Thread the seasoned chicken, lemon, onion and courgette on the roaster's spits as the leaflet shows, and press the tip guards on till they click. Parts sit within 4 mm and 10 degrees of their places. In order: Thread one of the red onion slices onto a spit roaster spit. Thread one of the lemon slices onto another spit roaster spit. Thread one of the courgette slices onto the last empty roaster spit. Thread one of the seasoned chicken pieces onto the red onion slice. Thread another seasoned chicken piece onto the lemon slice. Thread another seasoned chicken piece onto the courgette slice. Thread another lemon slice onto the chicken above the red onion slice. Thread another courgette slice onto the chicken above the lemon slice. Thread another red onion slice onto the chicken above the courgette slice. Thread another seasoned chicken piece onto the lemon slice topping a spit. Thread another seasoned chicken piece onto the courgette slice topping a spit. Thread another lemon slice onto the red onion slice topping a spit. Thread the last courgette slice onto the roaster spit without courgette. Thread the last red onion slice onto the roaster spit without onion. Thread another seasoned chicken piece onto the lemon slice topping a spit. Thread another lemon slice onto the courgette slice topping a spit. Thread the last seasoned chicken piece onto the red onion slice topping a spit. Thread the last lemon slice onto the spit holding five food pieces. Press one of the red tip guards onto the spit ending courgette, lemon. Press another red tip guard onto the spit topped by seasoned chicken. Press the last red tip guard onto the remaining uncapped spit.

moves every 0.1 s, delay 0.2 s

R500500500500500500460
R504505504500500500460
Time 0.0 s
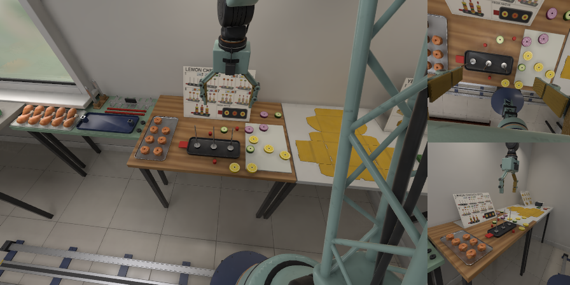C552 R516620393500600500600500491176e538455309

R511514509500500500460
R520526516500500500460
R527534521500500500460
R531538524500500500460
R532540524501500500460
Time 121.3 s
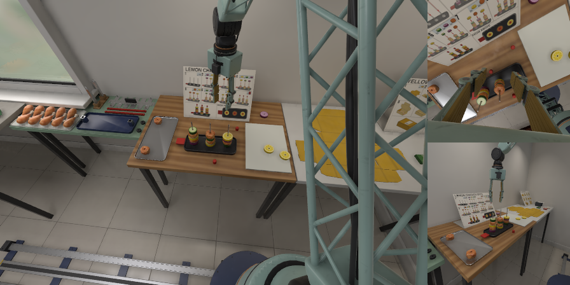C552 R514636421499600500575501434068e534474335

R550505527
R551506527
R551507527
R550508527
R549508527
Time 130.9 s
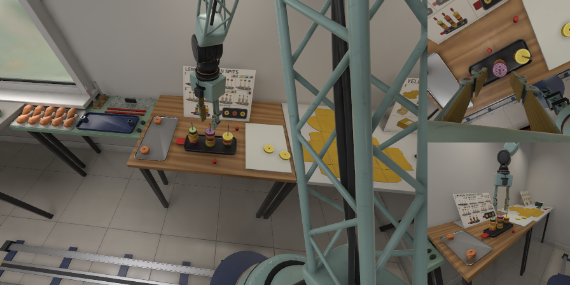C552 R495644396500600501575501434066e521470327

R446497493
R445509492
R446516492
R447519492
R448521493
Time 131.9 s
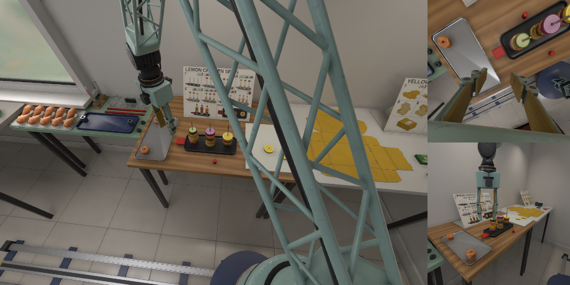C552 R443651388502600500575498434066e492479323

R450527493
R452529493
R456529493
R466525495
R476520497
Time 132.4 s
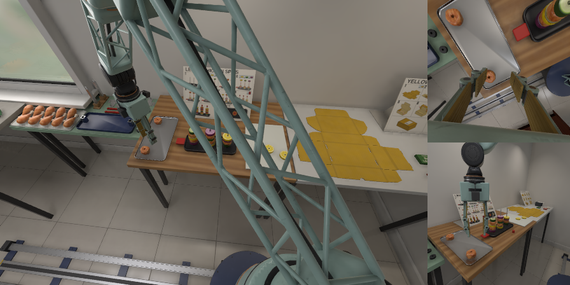C552 R418665384502600499575498434066e473493325

R487514499
R494510499
R499505499
R500502500
hold
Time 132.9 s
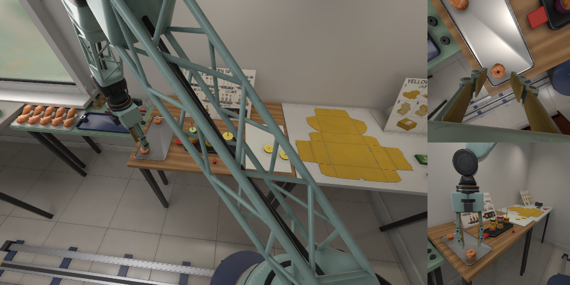C552 R409673383501600500575499434066e465502326

hold
R499510500
R499519500
R499526500
R500524500
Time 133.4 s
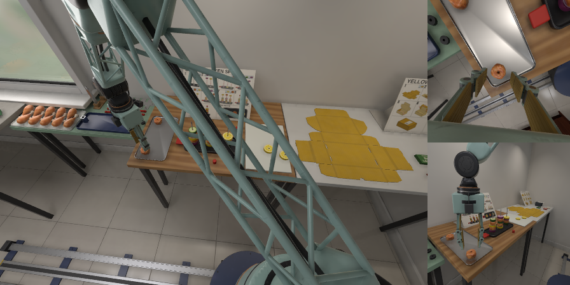C551 R409676383500600500575500434066e464503327

R500519500
R500513500
R500505500
R500502500
hold
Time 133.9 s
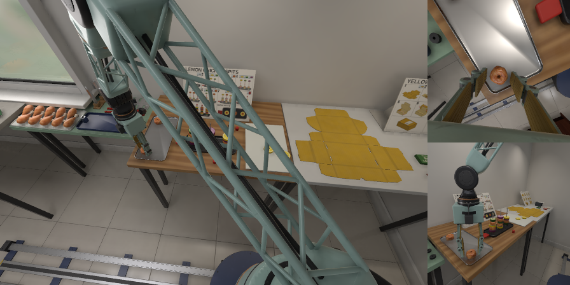C552 R409685383500600500575500434066e461509330

R500500499500500500475
hold
R500500500
hold
hold
hold
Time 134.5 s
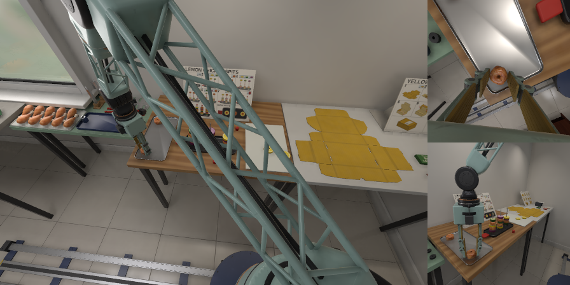C552 R409686383500600500575500434047e461510330

hold
R500500500500500500494
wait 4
R501488500
R503474500
R511460501
R521457502
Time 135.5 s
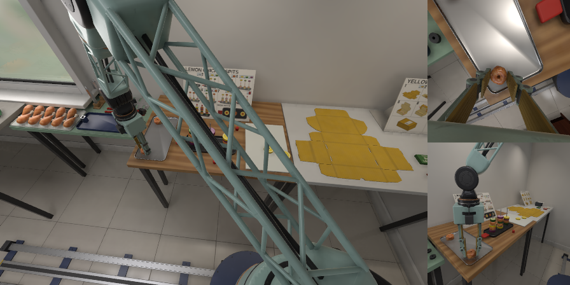C552 R409684383500600500575500434046e462509329

R533458503
R539461504
R544466504
R546470504
R548472504
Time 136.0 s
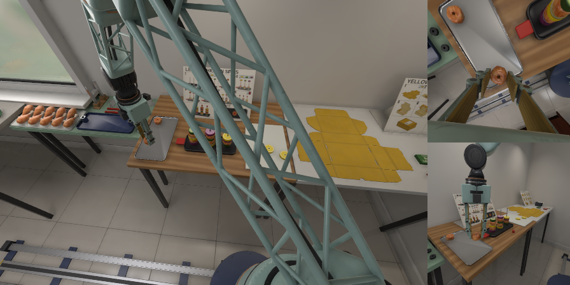C552 R423662385499600501575502434046e479488324

R549474504
R550475505
R550477505
R551478504
R552479505
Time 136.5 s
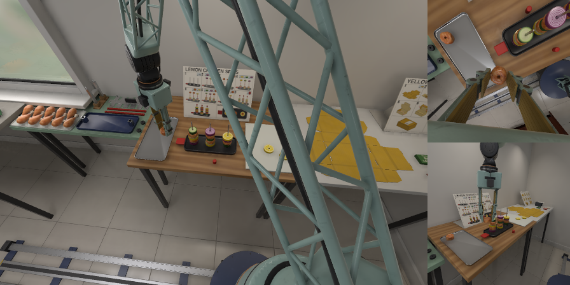C552 R446649387498600501575502434046e494477321

R552480505
R552480505
R552481505
R553483505
R554485505
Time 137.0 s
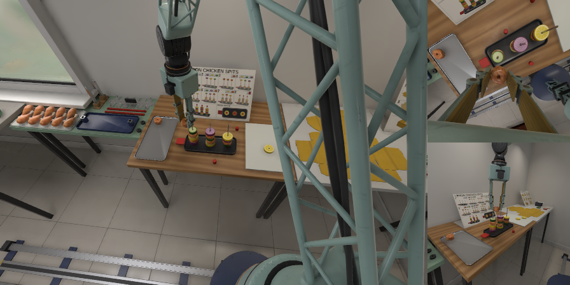C552 R472638389498600500575502434046e512467318

R554487505
R555490505
R554496505
R551505505
R545514504
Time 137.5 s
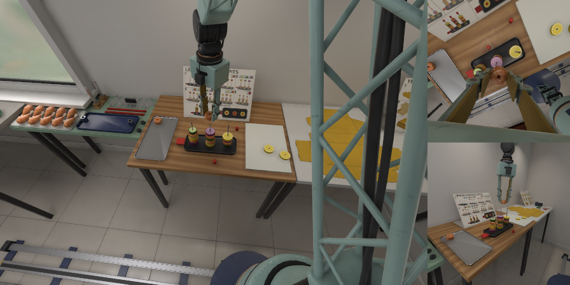C552 R503630392498600500575501434046e531460315

R531519503
R517519502
R506515501
R502511500
R500506500
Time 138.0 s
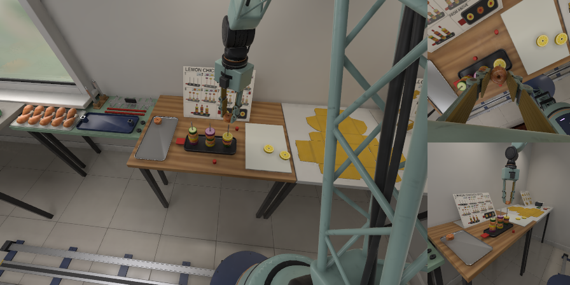C552 R519636394499600500575501434046e537462320

R500503500
hold
hold
hold
R500504500
R501508500
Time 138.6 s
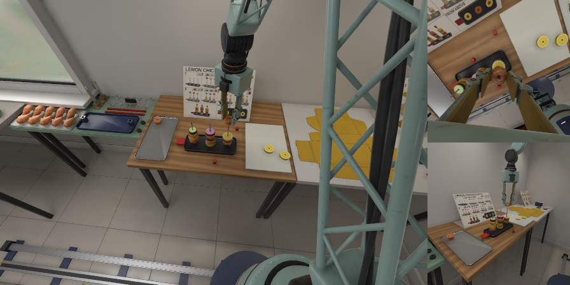C552 R520639394500600500575500434046e536463322

R501511501
R500510500
R499511500
R500515500
R500525500
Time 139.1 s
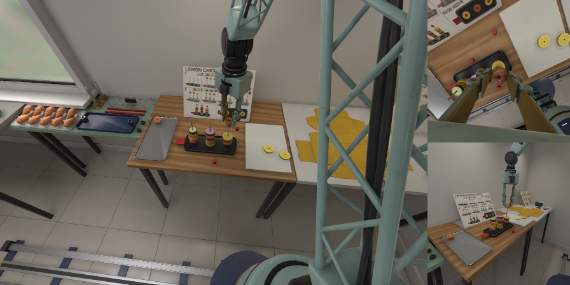C552 R520644394500600500575500434046e536466325

R500533501
R500535500
R500531500
R500522499
R500515500501500500519
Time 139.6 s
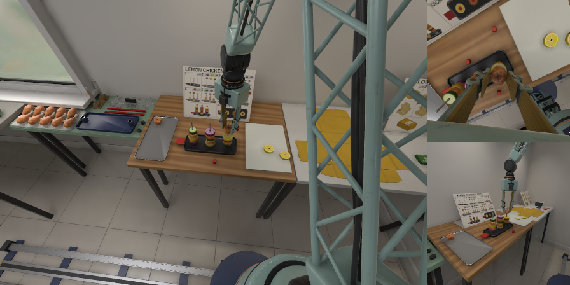C552 R520657394500600499575499434046e534472333

R500506500
hold
hold
hold
hold
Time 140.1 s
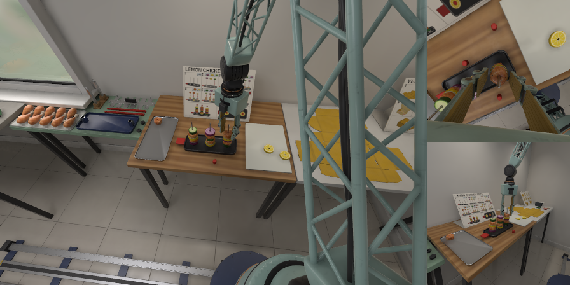C552 R520664394500600500575500434065e533476338

R500488500
R500474500500500500505
R502459499
R505454499
R519457497499499500500
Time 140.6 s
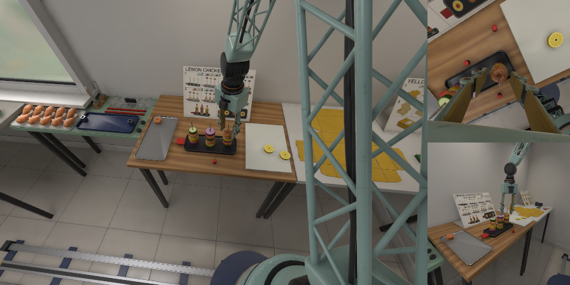C551 R520656394500600501575500434066e534470331

R533467495
R546486494499499500500
R551501494499499500500
R553513494499498500500
R553519493499498499500
